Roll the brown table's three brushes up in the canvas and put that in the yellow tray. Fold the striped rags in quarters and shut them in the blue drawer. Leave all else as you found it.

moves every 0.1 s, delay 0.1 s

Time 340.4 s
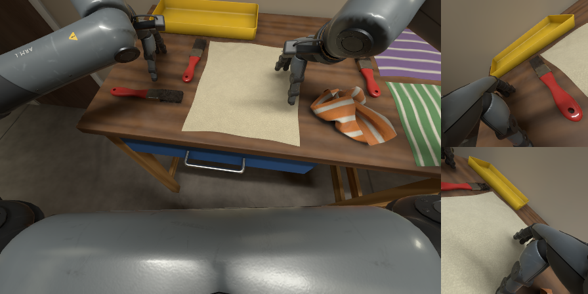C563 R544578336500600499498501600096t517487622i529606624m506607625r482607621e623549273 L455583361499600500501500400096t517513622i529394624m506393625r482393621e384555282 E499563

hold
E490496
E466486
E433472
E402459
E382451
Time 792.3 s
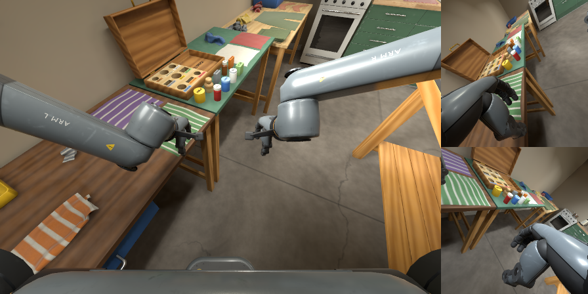C552 R535605336500600500501500600050t517513623i527580625m506580624r484580621e598503282 L471608337500600500499500400050t517487624i527420625m506420625r484420621e407501285 E500552

R499499500 B500500464
B500500471
L499500500 B500500479
R499500500 B500500487
L499500500
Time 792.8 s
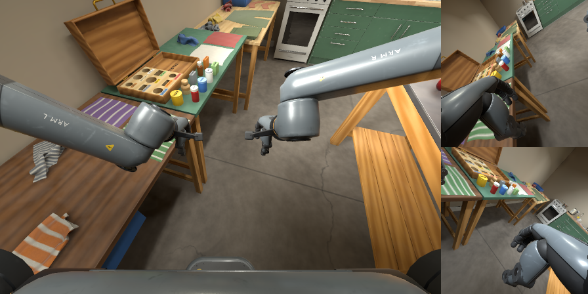C552 R535605336500600500501500600051t517513623i527580625m506580624r484580621e598503282 L471608337500600500499500400050t517487624i527420625m506420625r484420621e407501285 E500552

R499500500 B506500500
B517500501
B529500501
B539500500
B549500500
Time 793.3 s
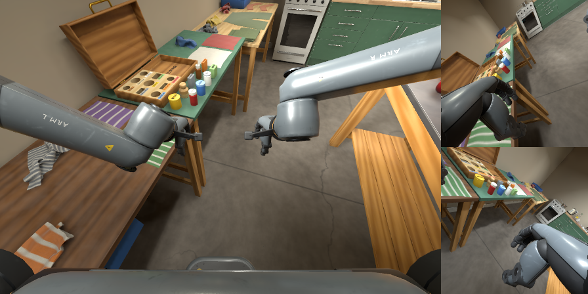C552 R535605336500600500502500600051t517513623i527580625m506580624r484580621e598503283 L471608337500600500499500400050t517487624i527420625m506420625r484420621e407501285 E500552

B556500500
B561500501
B563500500
B563500500
B561500500
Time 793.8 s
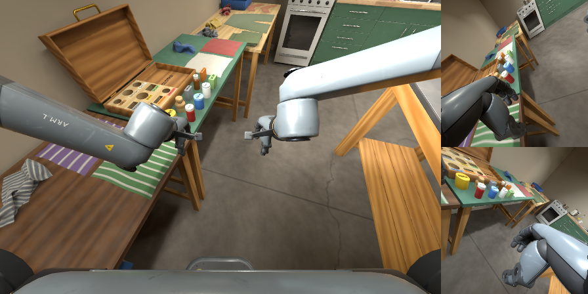C552 R535605336500600500502500600051t517513623i527580625m506580624r484580621e598503282 L471608337500600500499500400050t517487624i527420625m506420625r484420621e407501284 E500552

R500500500 B557500500
B550500500
B542500500
B532500501
B520500501
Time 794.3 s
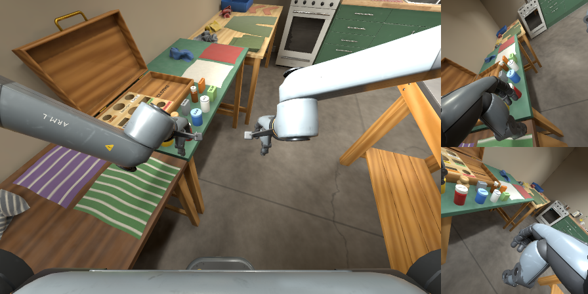C552 R534605336500600499502501600051t517513623i527580625m506580624r484580621e598503281 L471608336500600499499499400050t517487624i527420625m506420625r484420621e407501283 E500552

B508500501
B501500504
B499500511
B500500521
R499500501500499500500 L498501501 B500500531
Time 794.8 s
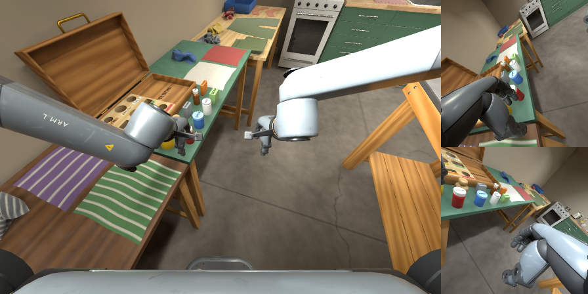C552 R534605337500600500501500600051t517513623i527580625m506580624r484580621e598503283 L471608337500600500499500400050t517487624i527420625m506420625r484420621e407501285 E500552

R498501502 B500500539
B500500546
R499499499 B501500553
B500500560
B500500565
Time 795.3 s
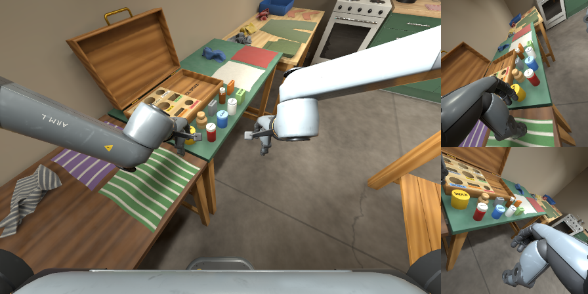C552 R534605336500600500501500600051t517513623i527580625m506580624r484580621e598503282 L471608337500600500499500400050t517487624i527420625m506420625r484420621e407501284 E500552

R499500500 L499500500 B500500570
R499500500 B500500575
B500500579
B500500581
B500500582
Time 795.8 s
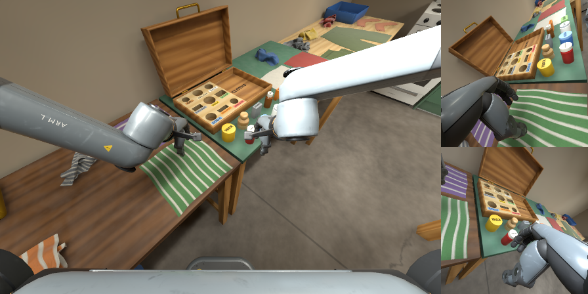C552 R534605336500600500501500600051t517513623i527580625m506580624r484580621e598503282 L471608337500600500499500400050t517487624i527420625m506420625r484420621e407501284 E500552

B500500582
B500500581
B500500580
B500500577
B500500573
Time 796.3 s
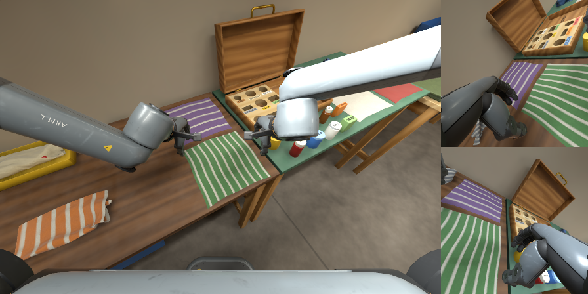C552 R534605336500600500501500600051t517513623i527580625m506580624r484580621e598503282 L471608337500600500499500400050t517487624i527420625m506420625r484420621e407501284 E500552

B500500568
B500500563
B500500557
B500500550
B500500542
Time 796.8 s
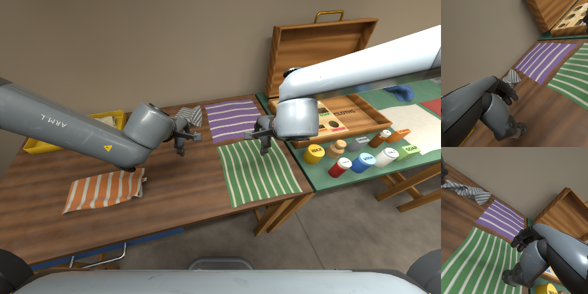C552 R534605336500600500501500600051t517513623i527580625m506580624r484580621e598503282 L471608337500600500499500400050t517487624i527420625m506420625r484420621e407501284 E500552

L501499500 B500500534
B500500525
B500500516
R502500499 L502500500 B500500508
hold
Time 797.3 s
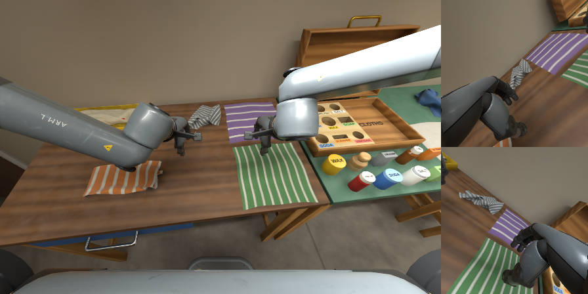C552 R534605336500600500501500600051t517513623i527580625m506580624r484580621e598503282 L471608337500600500499500400050t517487624i527420625m506420625r484420621e407501284 E500552

hold
hold
hold
R506500499e510507495 L508501498e512495505
R514501499500499500500e522514489 L519501496500499500500
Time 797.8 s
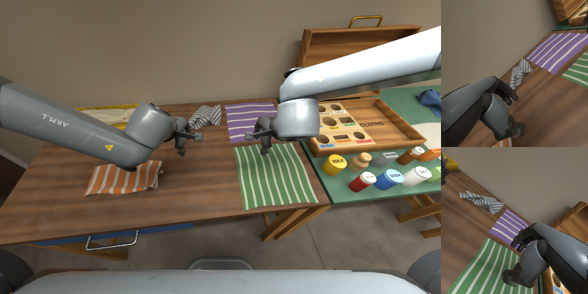C552 R536605336501600500500500600051t517513623i527580625m506580624r484580621e601504281 L473608336500600500499500400050t517487624i527420625m506420625r484420621e409500285 E500552

R523503499e529520482 L530502494500498500500e520502519
R530505499500498500500e530521477 L537504492500498500500e517513524
R529506498500498500500e528520473 L538505492500498500500e521515525
R527506497500498500500e524519473 L536505492500498500500
R526507498500498500500e521519474 L536506492500498500500
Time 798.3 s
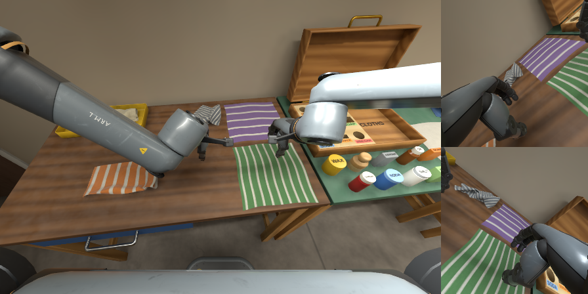C552 R549608335500600500497500600051t517513623i527580625m506580624r484580621e615515268 L490610333500600500503500400050t517487624i527420625m506420625r484420621e422504297 E500552

R527508498500498500500e517518475 L537507493500498499500
R527509498500498500500e514515476 L536508494500498499500
R526510498500498500500e512513476 L536508494500498500500
R524512498500498500500e509514480 L535509495500498500500
R523514497499498500500 L535511495500498500500
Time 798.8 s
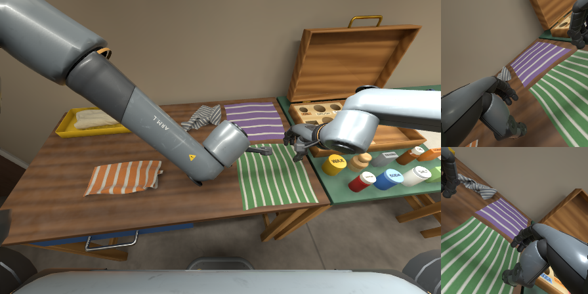C552 R563613334500600500493500600051t517513623i527580625m506580624r484580621e622524255 L510614330500600500507500400050t517487624i527420625m506420625r484420621e443507305 E500552

R523515497499498500500 L535513495500498500500
R522516498500498500500 L534514495500498499500
R517514498 L527511497
R512510498500499500500 L517507498501499500500
R505504499 L508503499
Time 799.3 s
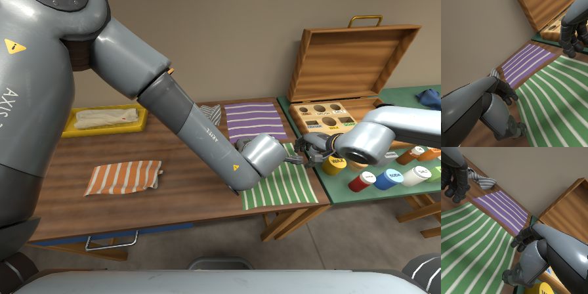C552 R574621333500600500490500599051t517513623i527580625m506580624r484580621e624527250 L525621328500600500510500401050t517487624i527420625m506420625r484420621e458515308 E500552

hold
hold
R500500500 L499500500
R500501500 L499501500
R500506500 L499506501e502501500
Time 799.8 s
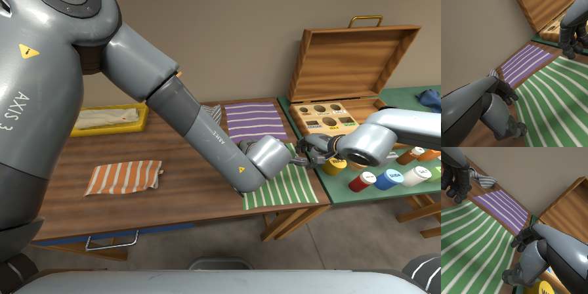C552 R574621333500600500490500599051t517513623i527580625m506580624r484580621e624527250 L526621328500600500511500401050t517487624i527420625m506420625r484420621e459516308 E500552

R499512500 L498512502500501500500e502505502
R498517500500501500500 L497518502e502510504
R498520500 L496521502500501500500e502513505
R499520499500501500500 L497520502500502499500e503512504
R499518499500502500500 L498518502
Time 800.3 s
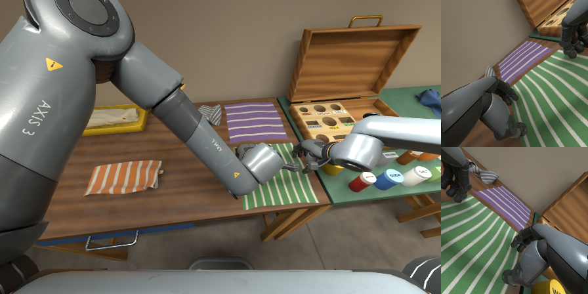C552 R574631332500600500491500600051t517513623i527580625m506580624r484580621e623527257 L525631329500600500508500400050t517487624i527420625m506420625r484420621e460521310 E500552

R499515500 L500515500
R499513500 L500513500
R500511500 L500511500
R500509500 L500510499
R500506499 L499507500
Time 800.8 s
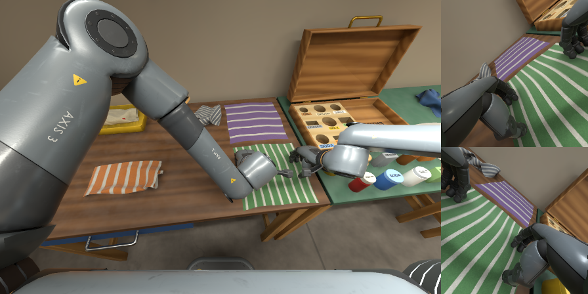C552 R574638332500600500492500600050t517513623i527580625m506580624r484580621e622529263 L525638329500600500508500400050t517487624i527420625m506420625r484420621e462527311 E500552

R500504499 L499504501
L500502500
hold
Rt500500501
hold
Rt500503500i500497500m500498500r500497500 Lt500496500i500503500m500503500r500502500
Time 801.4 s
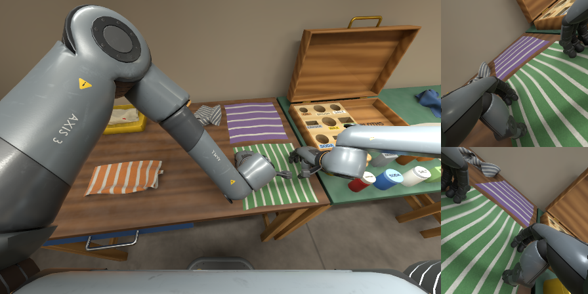C552 R574638333500600500492500600050t516514624i527580625m506580624r484580621e622529264 L525638329500600500508500400050t517487623i527420625m506420625r484420621e462527312 E500552

Rt500505500i500495500m500495500r500495500 Lt500493500i500505500m500505500r500505500
R501503500 L500503500t500494500m500505500
Ri500495500m500495500r500495500 Lt500495500i499506500m500505500r500505500
Rt501505500i500495500m500496500r500495500 L500503501t500496500i499506500m500505500r500504500
Ri500495500m500496500r500495500 Lt500496500i499506500m500505500r500504500
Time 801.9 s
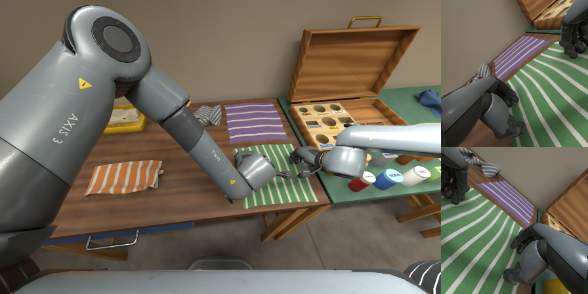C552 R574638333500600500492500600042t516516624i526575625m506574624r485573621e622529264 L525638329501600500508500400039t517482624i526427625m506427625r485427621e462527312 E500552

Rt501505500i500495500m500496500r500495500 Lt500496500i499507500m500505500r500504500
Rt501505500i500495500m500496500r500495500 Lt500495500i499507500m500505500r500504500
Rt500505500i500495500m500496500r500495500 Lt500495500i499507499m500505500r500504500
Rt500506500i500495500m500496500r500495500 Lt501495500i499508499m500505500r500504500
Rt500506500i500495500m500496500r500495500 Lt501494500i499507500m500505500r500504500
